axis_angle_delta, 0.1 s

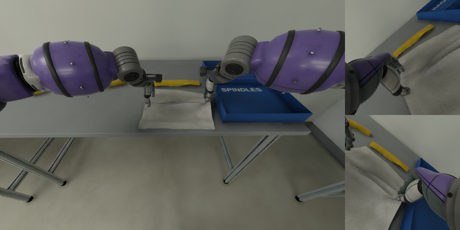R 599 -143 927, -1 0 -100, 100 3 -1, 0, tips 14 36 126, 21 50 125, 4 52 126, -12 47 122. L 615 97 902, 0 0 -100, -100 7 0, 50, tips 15 -14 124, 21 -79 126, 4 -79 126, -12 -80 122. Base. Head 0 46. Camera 187 0 1241, 70 0 -72, 0 -100 0

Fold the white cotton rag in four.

right gripper: 0.0; thumb: 0.1 1.4 -0.4; index: -0.1 -0.8 -0.3; middle: 0.0 -0.4 -0.2; ring: 0.0 0.0 0.0
left position: 0.0 0.0 -1.2; gripper: 5.0; thumb: 0.0 0.0 0.0; index: 0.0 0.0 -0.1; middle: 0.0 0.0 0.0; ring: 0.0 0.0 0.0
head: 0.0 -0.1
